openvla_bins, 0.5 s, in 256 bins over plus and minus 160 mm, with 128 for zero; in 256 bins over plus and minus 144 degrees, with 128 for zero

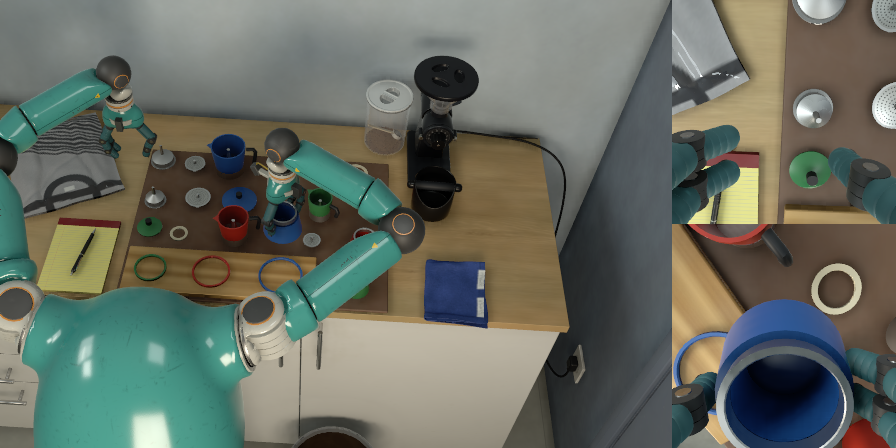R -120 -15 1824, -4 62 78, 53 -65 54, 69, tips 0 -44 145, 12 42 147, -12 42 147. L -479 -172 1880, -5 63 78, 100 7 0, 52, tips 0 35 145, 12 -34 146, -12 -34 146. Base. Camera 1551, 4 -62 -78

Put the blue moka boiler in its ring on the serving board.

128 128 128 128 128 128 110 128 128 128 128 128 128 128 128 128 128 128 128 128 128 128 106 128 128 128 128 128 128 128 128 128 128 128 123
